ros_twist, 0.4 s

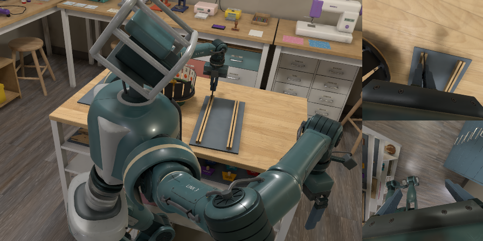R 343 -337 254, 0 0 -100, 0 -100 0, 110. L 508 550 74, 0 0 -100, 87 -50 0, 5. Base. Camera -115 -772 835, 28 78 -55, 95 -29 7

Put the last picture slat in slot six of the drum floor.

right_twist: {linear: {x: 0.000, y: 0.000, z: 0.000}, angular: {x: 0.00, y: 0.00, z: 0.00}}
right_gripper: {position: 0.110}
left_twist: {linear: {x: 0.000, y: 0.000, z: 0.010}, angular: {x: 0.00, y: 0.00, z: 0.00}}
left_gripper: {position: 0.000}
cmd_vel: {linear: {x: 0.000, y: 0.000}, angular: {z: 0.000}}
